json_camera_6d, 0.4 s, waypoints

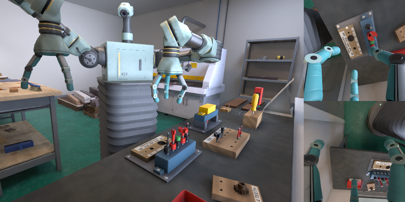R -311 -55 533, -3 97 22, 90 -7 44, 142, tips 0 -82 147, 71 41 147, -71 41 147. L 58 -11 620, -5 97 23, 86 16 -48, 75, tips 0 46 147, 39 -23 147, -39 -23 146. Base. Camera 345, 3 -98 -22
{"right": {"position": [-0.311, -0.055, 0.533], "rotation": [-0.441, -0.212, 0.872, 0.897, -0.071, 0.436], "gripper": 0.142, "thumb": [0.000, -0.082, 0.147], "index": [0.071, 0.041, 0.147], "middle": [-0.071, 0.041, 0.147]}, "left": {"position": [0.058, -0.011, 0.620], "rotation": [0.503, -0.176, 0.846, 0.863, 0.161, -0.479], "gripper": 0.075, "thumb": [0.000, 0.046, 0.147], "index": [0.039, -0.023, 0.147], "middle": [-0.039, -0.023, 0.146]}, "base": [0.000, 0.000, 0.000]}

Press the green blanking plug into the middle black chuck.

{"right": {"position": [-0.311, -0.055, 0.532], "rotation": [-0.441, -0.212, 0.872, 0.897, -0.070, 0.436], "gripper": 0.142, "thumb": [0.000, -0.082, 0.147], "index": [0.071, 0.041, 0.147], "middle": [-0.071, 0.041, 0.147]}, "left": {"position": [0.050, -0.031, 0.635], "rotation": [0.504, -0.181, 0.845, 0.862, 0.166, -0.478], "gripper": 0.075, "thumb": [0.000, 0.046, 0.147], "index": [0.039, -0.023, 0.147], "middle": [-0.039, -0.023, 0.146]}, "base": [0.000, 0.000, 0.000]}
